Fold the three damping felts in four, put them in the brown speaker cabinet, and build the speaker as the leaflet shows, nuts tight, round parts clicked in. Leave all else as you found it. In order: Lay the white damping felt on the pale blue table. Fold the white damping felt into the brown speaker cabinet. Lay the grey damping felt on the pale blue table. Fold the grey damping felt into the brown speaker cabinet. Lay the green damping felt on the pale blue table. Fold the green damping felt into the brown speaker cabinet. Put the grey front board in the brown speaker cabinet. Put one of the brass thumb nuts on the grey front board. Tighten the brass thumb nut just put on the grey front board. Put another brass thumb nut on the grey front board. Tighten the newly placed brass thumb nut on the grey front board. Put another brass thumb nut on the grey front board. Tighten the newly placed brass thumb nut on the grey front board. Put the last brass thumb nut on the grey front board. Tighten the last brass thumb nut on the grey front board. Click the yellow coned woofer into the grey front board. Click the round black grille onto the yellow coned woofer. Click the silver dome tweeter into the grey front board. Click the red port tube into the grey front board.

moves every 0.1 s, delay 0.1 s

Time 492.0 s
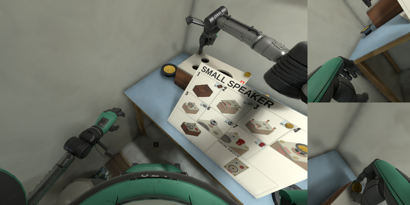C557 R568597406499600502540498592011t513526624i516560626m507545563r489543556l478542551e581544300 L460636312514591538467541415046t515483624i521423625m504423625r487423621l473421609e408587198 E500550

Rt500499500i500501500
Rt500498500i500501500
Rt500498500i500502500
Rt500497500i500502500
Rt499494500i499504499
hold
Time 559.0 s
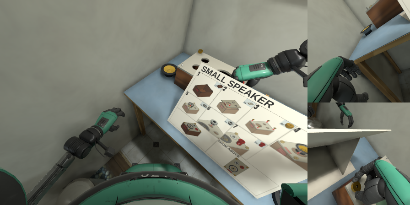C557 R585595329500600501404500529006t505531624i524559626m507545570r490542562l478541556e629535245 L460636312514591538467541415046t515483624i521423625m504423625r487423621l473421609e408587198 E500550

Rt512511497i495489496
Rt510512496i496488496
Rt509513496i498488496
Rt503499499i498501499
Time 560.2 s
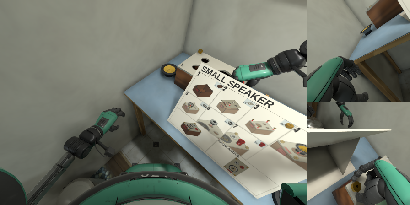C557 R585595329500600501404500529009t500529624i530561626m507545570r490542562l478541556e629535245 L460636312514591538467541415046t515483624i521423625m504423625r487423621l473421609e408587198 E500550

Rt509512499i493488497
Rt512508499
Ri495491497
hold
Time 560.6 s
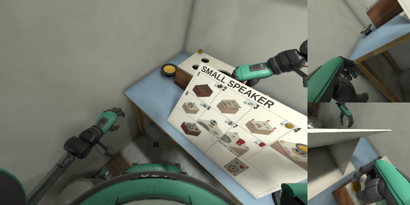C557 R585595329500600501404500529003t503533624i527557626m507545570r490542562l478541556e629535245 L460636312514591538467541415046t515483624i521423625m504423625r487423621l473421609e408587198 E500550

Rt511508498i495491496
Rt512509498i494491496
Rt512510497i493491495
Rt512511497
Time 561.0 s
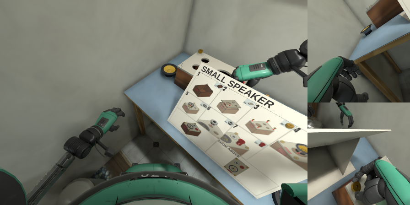C557 R585595329500600501404500529007t506530624i524559626m507545570r490542562l478541556e629535245 L460636312514591538467541415046t515483624i521423625m504423625r487423621l473421609e408587198 E500550

Rt511512496i495489495
Rt510513496i497488496
Rt505500500i496500500
Rt503498500i498502500
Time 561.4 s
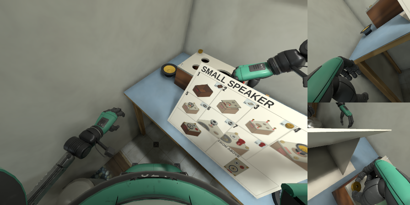C557 R585595329500600501404500529011t513528624i516563626m507545570r490542562l478541556e629535245 L460636312514591538467541415046t515483624i521423625m504423625r487423621l473421609e408587198 E500550

Rt502496500i500503500
Rt499496499i502502499
Rt493498500i507500500
Rt487503500i511497500
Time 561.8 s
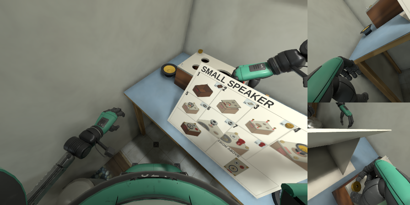C557 R585595329500600501404500529017t514524624i517566626m507545570r490542562l478541556e629535245 L460636312514591538467541415046t515483624i521423625m504423625r487423621l473421609e408587198 E500550

Rt486507500i513494500
Rt491508500i508493500
Rt500509500i501491499
Rt508512499i495488497
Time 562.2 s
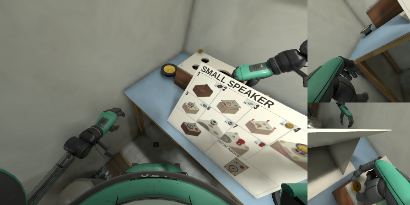C557 R585595329500600501404500529007t500530624i530560626m507545570r490542562l478541556e629535245 L460636312514591538467541415046t515483624i521423625m504423625r487423621l473421609e408587198 E500550

Rt510512498i493487496
Rt511508499i494491497
hold
Rt511508498i494491496
Rt512508498i494491496
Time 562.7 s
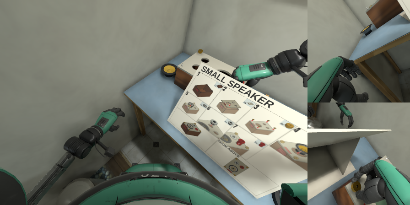C557 R585595329500600501404500529003t503533624i527557626m507545570r490542562l478541556e629535245 L460636312514591538467541415046t515483624i521423625m504423625r487423621l473421609e408587198 E500550

Rt513509497i494491495
Ri494490496
Rt512512496
Ri496488496
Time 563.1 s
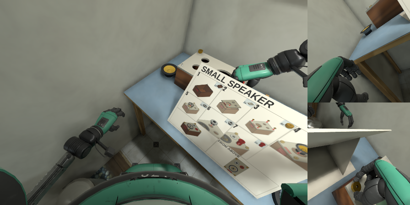C557 R585595329500600501404500529009t509529624i521561626m507545570r490542562l478541556e629535245 L460636312514591538467541415046t515483624i521423625m504423625r487423621l473421609e408587198 E500550

Rt508514496
Rt502499499i497501499
Rt500496500i499504500
Rt499496500
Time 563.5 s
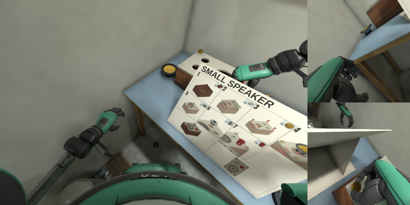C557 R585595329500600501404500529012t516527624i516563626m507545570r490542562l478541556e629535245 L460636312514591538467541415046t515483624i521423625m504423625r487423621l473421609e408587198 E500550

Rt495498500i505501500
Rt489501500i510498500
R498501499t485505500i513495500
Rt488507500i511494500
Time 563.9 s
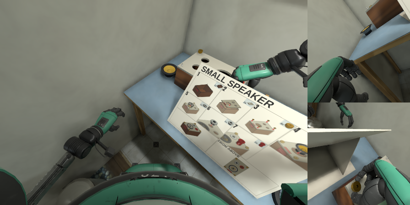C557 R585595329500600501404500529016t510524624i521566626m507545570r490542562l478541556e629535245 L460636312514591538467541415046t515483624i521423625m504423625r487423621l473421609e408587198 E500550

Rt496509500i504492499
Rt505511499i497489498
Rt510513498i493487496
Rt512509499i494491497
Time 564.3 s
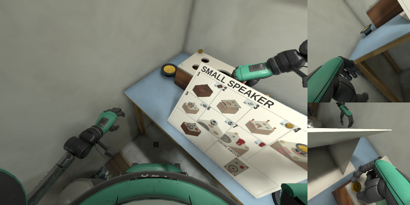C557 R585595329500600501404500529003t500532624i529556625m507545570r490542562l478541556e629535245 L460636312514591538467541415046t515483624i521423625m504423625r487423621l473421609e408587198 E500550

hold
Rt511508499i494492497
Rt511509498i494492496
Rt512510497i494492496
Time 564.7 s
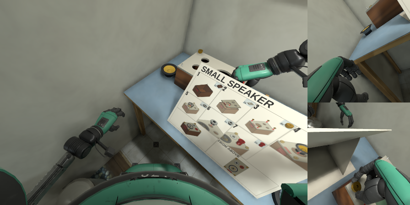C557 R585595329500600501404500529005t503531625i526557626m507545570r490542562l478541556e629535245 L460636312514591538467541415046t515483624i521423625m504423625r487423621l473421609e408587198 E500550

Rt512511496i495491495
Rt511512496i495490496
Rt510513496i496489496
hold
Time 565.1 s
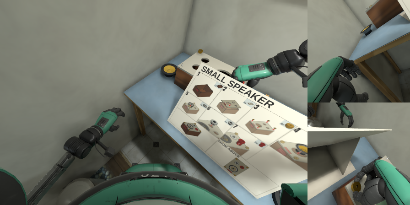C557 R585596329500600501404500529010t511528624i520561626m507545570r490542562l478541556e629535245 L460636312514591538467541415046t515483624i521423625m504423625r487423621l473421609e408587198 E500550

Rt502500500i498501500
Rt501497500i499503500
Rt500496500i499505500
Rt498497500i503503500
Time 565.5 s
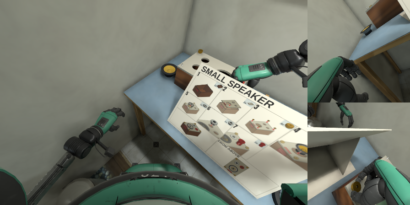C557 R585595329500600501404500529013t515526625i516564626m507545570r490542562l478541556e629535245 L460636312514591538467541415046t515483624i521423625m504423625r487423621l473421609e408587198 E500550

Rt492500500i508500500
Rt487504500i513496500
Rt486507500i512493500
Rt493508499i507493499
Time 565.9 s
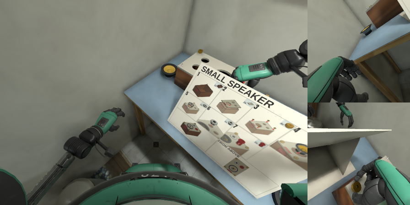C557 R585595329500600501404500529015t507525625i524565626m507545570r490542562l478541556e629535245 L460636312514591538467541415046t515483624i521423625m504423625r487423621l473421609e408587198 E500550

Rt502510499i499491498
Rt509512498i494488497
Rt510512498i493488496
Rt511508499i495492497
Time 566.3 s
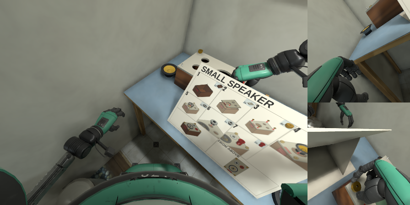C557 R585595329500600501404500529003t501533624i529556625m507545570r490542562l478541556e629535245 L460636312514591538467541415046t515483624i521423625m504423625r487423621l473421609e408587198 E500550

Ri495492497
Rt511508499i494492497
Rt512509498
Rt512510497i494492496
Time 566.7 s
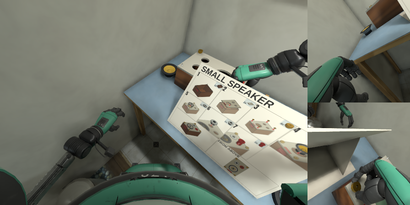C557 R585595329500600501404500529004t504532624i526557626m507545570r490542562l478541556e629535245 L460636312514591538467541415046t515483624i521423625m504423625r487423621l473421609e408587198 E500550

Rt512511497i494491496
Rt512512496i495490496
Ri496489496
Rt508514496
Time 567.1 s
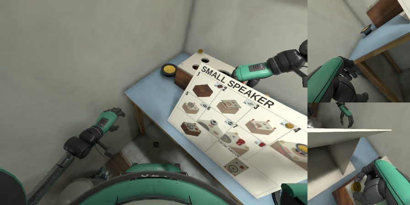C557 R585595329500600501404500529010t511528625i519561626m507545570r490542562l478541556e629535245 L460636312514591538467541415046t515483624i521423625m504423625r487423621l473421609e408587198 E500550

Rt503499500i498502500
Rt501496500i500505500
Rt499496500i501504500
Rt494498500i506502500
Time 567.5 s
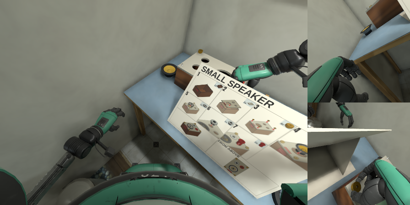C557 R585595329500600501404500529013t515526624i515564626m507545570r490542562l478541556e629535245 L460636312514591538467541415046t515483624i521423625m504423625r487423621l473421609e408587198 E500550

Rt488502500i511498500
Rt486506500i513494500
Rt490508499i509493499
Rt498509499i502492499
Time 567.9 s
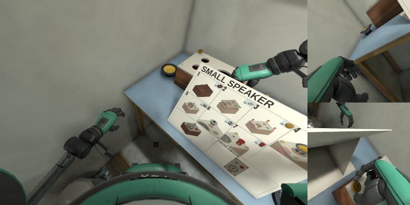C557 R585595329500600501404500529013t504526625i527564626m507545570r490542562l478541556e629535245 L460636312514591538467541415046t515483624i521423625m504423625r487423621l473421609e408587198 E500550

Rt506511499i496489498
Rt510512499i493487497
Rt511508499i494491497
Rt511508499
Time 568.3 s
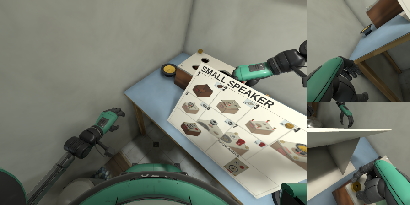C557 R585595329500600501404500529002t502533624i528556626m507545570r490542562l478541556e629535245 L460636312514591538467541415046t515483624i521423625m504423625r487423621l473421609e408587198 E500550

Rt511508498i495492496
Rt512509498i495492496
Rt512509497i494491496
Rt512510497i494490496
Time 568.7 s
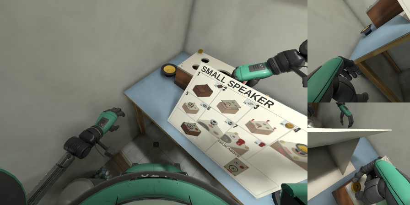C557 R585595329500600501404500529006t504531624i525558626m507545570r490542562l478541556e629535245 L460636312514591538467541415046t515483624i521423625m504423625r487423621l473421609e408587198 E500550

Rt512511497i495489496
Ri497489496
Rt509514496i498488496
Rt504500499i497501499
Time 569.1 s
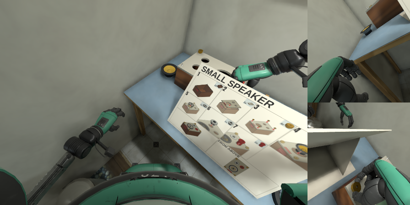C557 R585595329500600501404500529011t511527625i518561626m507545570r490542562l478541556e629535245 L460636312514591538467541415046t515483624i521423625m504423625r487423621l473421609e408587198 E500550

Rt503497499i499504499
Rt501496500i500504500
Rt497497500i504502500
Rt490500500i509499500
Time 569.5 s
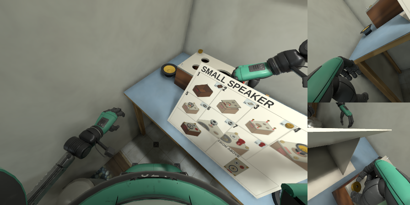C557 R585595329500600501404500529015t515525624i515565625m507545570r490542562l478541556e629535245 L460636312514591538467541415046t515483624i521423625m504423625r487423621l473421609e408587198 E500550

Rt486505500i513495500
Rt488507500i512493500
Rt495508500i505493500
Rt503510499i497490498
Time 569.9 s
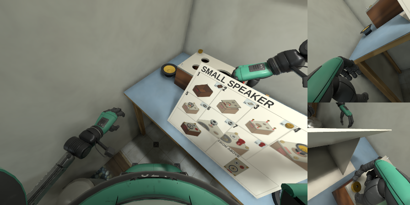C557 R585595329500600501404500529011t501527624i529562626m507545570r490542562l478541556e629535245 L460636312514591538467541415046t515483624i521423625m504423625r487423621l473421609e408587198 E500550

Rt509513499i493488497
Rt511509499
Rt511508499i495491497
hold
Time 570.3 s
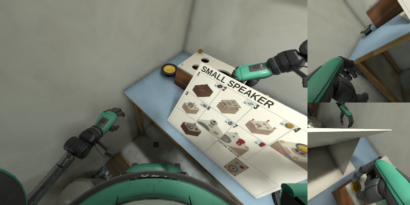C557 R585595329500600501404500529003t502533624i528557626m507545570r490542562l478541556e629535245 L460636312514591538467541415046t515483624i521423625m504423625r487423621l473421609e408587198 E500550

Rt511509498i494491496
Rt512509498i494491496
Rt513510497i494491496
Ri494490496
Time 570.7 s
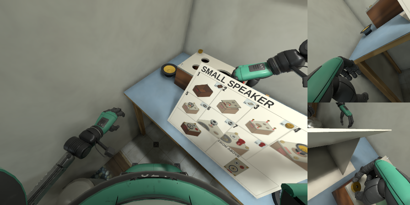C557 R585595329500600501404500529007t505530624i524559626m507545570r490542562l478541556e629535245 L460636312514591538467541415046t515483624i521423625m504423625r487423621l473421609e408587198 E500550

Rt512512496
Ri496488495
Rt505501499i497500499
Rt502499499i498502499
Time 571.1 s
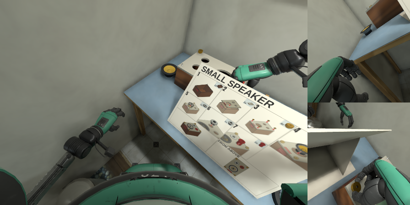C557 R585595329500600501404500529011t513527624i517562626m507545570r490542562l478541556e629535245 L460636312514591538467541415046t515483624i521423625m504423625r487423621l473421609e408587198 E500550

Rt500496500i500504500
Rt498497500i502503500
Rt493499500i507500500
Rt488503500i512497500
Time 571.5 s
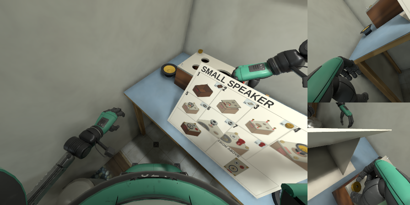C557 R585595329500600501404500529017t515524624i516566626m507545570r490542562l478541556e629535245 L460636312514591538467541415046t515483624i521423625m504423625r487423621l473421609e408587198 E500550

Rt486507500i513494500
Rt491508500i508493500
Rt500510500i501491499
Rt508512499i495488497
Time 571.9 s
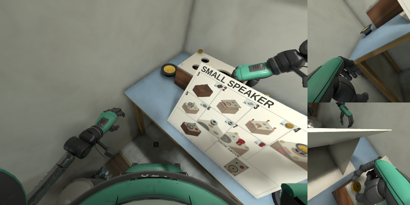C557 R585595329500600501404500529009t500529624i530561626m507545570r490542562l478541556e629535245 L460636312514591538467541415046t515483624i521423625m504423625r487423621l473421609e408587198 E500550

Rt510512498i493487496
Rt511508499i494491497
Rt511508499
Rt511508498i494492496
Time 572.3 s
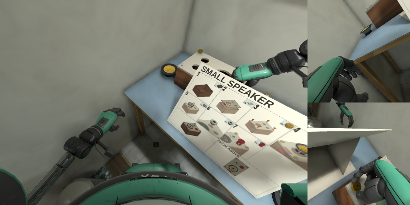C557 R585595329500600501404500529003t502532624i528556626m507545570r490542562l478541556e629535245 L460636312514591538467541415046t515483624i521423625m504423625r487423621l473421609e408587198 E500550

Rt511510497
Rt512511497i494491496
Rt512512497i495490496
Rt511513496i495490496
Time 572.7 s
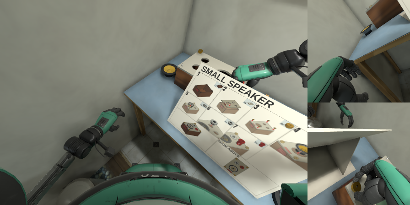C557 R585595329500600501404500529008t507529624i523559626m507545570r490542562l478541556e629535245 L460636312514591538467541415046t515483624i521423625m504423625r487423621l473421609e408587198 E500550

Rt510514496i496489496
hold
Rt502499500i498501500
Rt500496499i499504500
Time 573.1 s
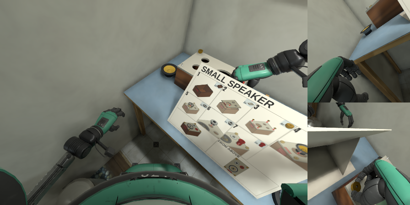C557 R585595329500600501404500529011t515528625i516562626m507545570r490542562l478541556e629535245 L460636312514591538467541415046t515483624i521423625m504423625r487423621l473421609e408587198 E500550

Ri500504500
Rt495498500i504503500
Rt489501500i510499500
Rt486505500i513495500
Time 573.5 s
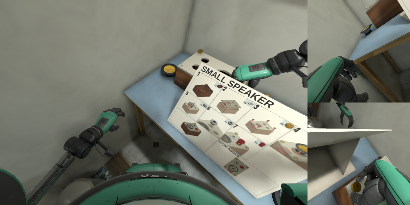C557 R585595329500600501404500529016t514524624i517566626m507545570r490542562l478541556e629535245 L460636312514591538467541415046t515483624i521423625m504423625r487423621l473421609e408587198 E500550

Rt488507500i511493500
Rt497509500i504492499
Rt505511499i497490497
Rt510513498i493487496
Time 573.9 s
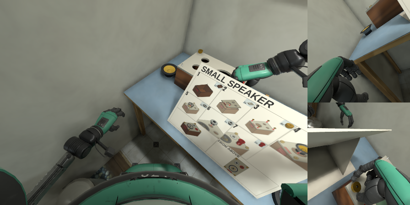C557 R585595329500600501404500529007t499530624i530559626m507545570r490542562l478541556e629535245 L460636312514591538467541415046t515483624i521423625m504423625r487423621l473421609e408587198 E500550

Rt511508499i494491497
Rt511507499
Ri495492497
R499501499t511509498i495492496
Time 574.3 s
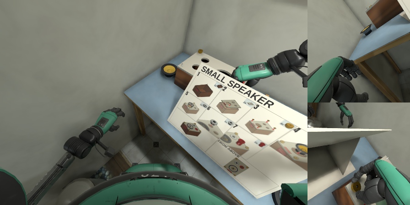C557 R585595329500600501404500529003t503532624i527556625m507545570r490542562l478541556e629535245 L460636312514591538467541415046t515483624i521423625m504423625r487423621l473421609e408587198 E500550

Rt512510497i495492496
Rt512510497i494491496
Rt512511496
Ri495489496
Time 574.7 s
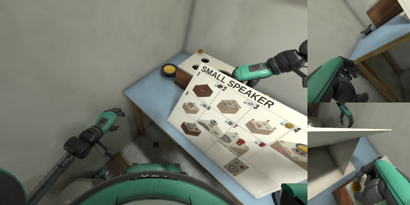C557 R585595329500600501404500529008t508529624i522560626m507545570r490542562l478541556e629535245 L460636312514591538467541415046t515483624i521423625m504423625r487423621l473421609e408587198 E500550

Rt509513496
Rt504500500i497501500
Rt502497500i499504500
Rt501496500i499505500
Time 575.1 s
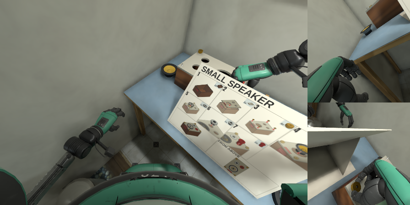C557 R585596329500600501404500529011t514527624i516562626m507545570r490542562l478541556e629535245 L460636312514591538467541415046t515483624i521423625m504423625r487423621l473421609e408587198 E500550

Rt498497500i503503500
Rt492500500i508500500
Rt487504500i513496500
Rt486507500i512493500
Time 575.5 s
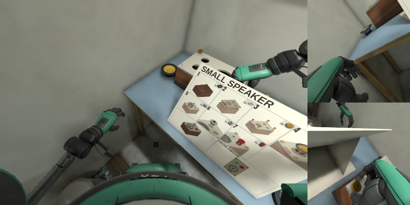C557 R585596329500600501404500529017t512524624i519566626m507545570r490542562l478541556e629535245 L460636312514591538467541415046t515483624i521423625m504423625r487423621l473421609e408587198 E500550

Rt493508500i507493500
Rt501510499i499491498
Rt508512499i493488497
Rt510512498i493488496
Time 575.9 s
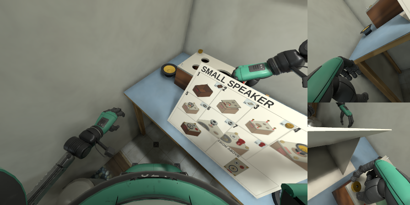C557 R585596329500600501404500529004t501533624i530558626m507545570r490542562l478541556e629535245 L460636312514591538467541415046t515483624i521423625m504423625r487423621l473421609e408587198 E500550

Rt511507499i495491497
hold
Rt511508498i494492496
Rt512509498
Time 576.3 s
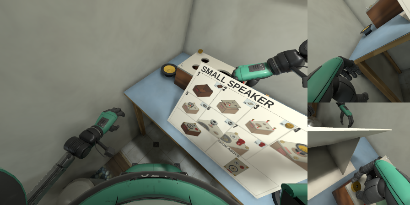C557 R585596329500600501404500529003t503533624i527556626m507545570r490542562l478541556e629535245 L460636312514591538467541415046t515483624i521423625m504423625r487423621l473421609e408587198 E500550

Rt512509497i494491496
Rt512511497i495490496
Rt512512497i495489496
Rt511513496i496488496
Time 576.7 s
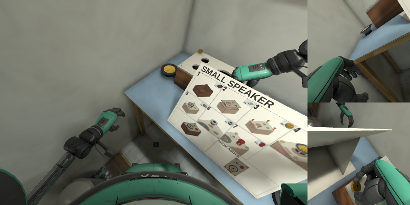C557 R585596329500600501404500529009t508529624i522560626m507545570r490542562l478541556e629535245 L460636312514591538467541415046t515483624i521423625m504423625r487423621l473421609e408587198 E500550

hold
Rt504498499i498502499
Rt502496500i499504500
Rt500496500i500504500
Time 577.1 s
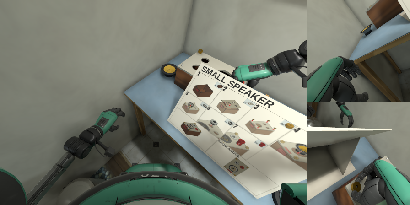C557 R585596329500600501404500529011t514527624i516563626m507545570r490542562l478541556e629535245 L460636312514591538467541415046t515483624i521423625m504423625r487423621l473421609e408587198 E500550

Rt494498500i505502500
Rt488502500i511498500
Rt486506500i513494500
Rt490508500i509493500
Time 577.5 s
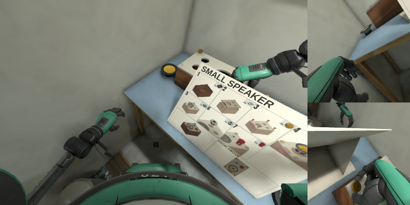C557 R585596329500600501404500529016t509524624i521566626m507545570r490542562l478541556e629535245 L460636312514591538467541415046t515483624i521423625m504423625r487423621l473421609e408587198 E500550

Rt498509500i502492499
Rt506511499i496489497
Rt510512498i494487496
Rt511508499i495491497
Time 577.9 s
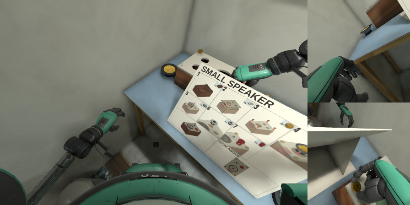C557 R585596329500600501404500529002t501533624i529557625m507545570r490542562l478541556e629535245 L460636312514591538467541415046t515483624i521423625m504423625r487423621l473421609e408587198 E500550

Rt511507499i495491497
Ri494491497
Rt512508498i494491496
Ri493491496
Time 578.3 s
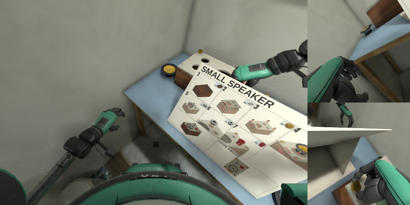C557 R585596329500600501404500529004t503532624i526557626m507545570r490542562l478541556e629535245 L460636312514591538467541415046t515483624i521423625m504423625r487423621l473421609e408587198 E500550

Rt514509497i494491496
Ri495490496
Rt514511497i496490496
Rt513512497i497489496
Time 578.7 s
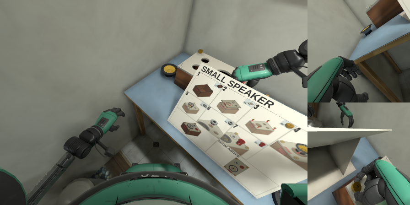C557 R585596329500600500404500529008t506529624i520560626m507545570r490542562l478541556e629535245 L460636312514591538467541415046t515483624i521423625m504423625r487423621l473421609e408587198 E500550

Rt508498500i496502500
Rt507496500i497505500
Rt506495500i499505500
Rt499498500i504503500
